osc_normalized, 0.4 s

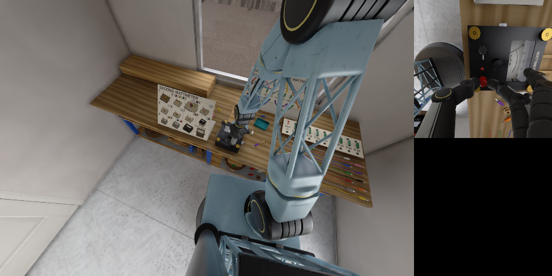R 467 125 877, 3 -1 -100, 97 -23 3, 13, tips 0 -18 176, 30 94 176, 0 18 178, -30 105 172. Base. Camera 5 216 1662, 48 10 -87, 20 -98 0

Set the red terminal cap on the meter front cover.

[-0.007, 0.006, -0.029, 0.000, 0.000, 0.000, 1.00, 0.000, 0.000, 0.000, 0.000, 0.000, 0.000, 0.000, 0.000, 0.000, 0.000, 0.000, 0.000, 0.000, 0.000, 0.000]
